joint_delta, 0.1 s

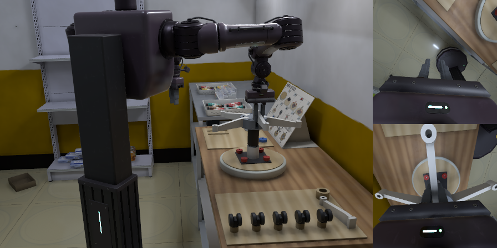R joints 96 62 -110 99 -74 0 -85, 466 -333 257, 0 0 -100, -53 85 0, 13. L joints 101 23 -114 87 -70 11 -52, 519 104 280, 0 0 -100, -44 -90 0, 25. Torso joints 850. Base. Camera -927 -746 693, 84 46 -30, 47 -88 -3

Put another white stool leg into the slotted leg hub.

R494499499498505497499487 B500500500
